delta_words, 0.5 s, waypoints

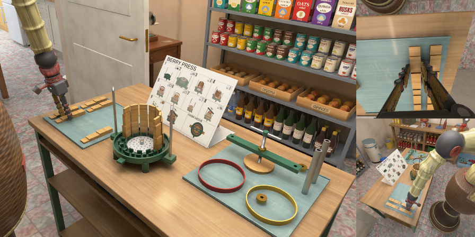R -479 644 1169, 12 98 13, -73 0 68, 28. Base. Camera 678, 2 48 88, 100 -4 0

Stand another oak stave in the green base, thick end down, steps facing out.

R right 12 up 45 near 13 tipnear 13 ccw 12 tipright 5 close 10
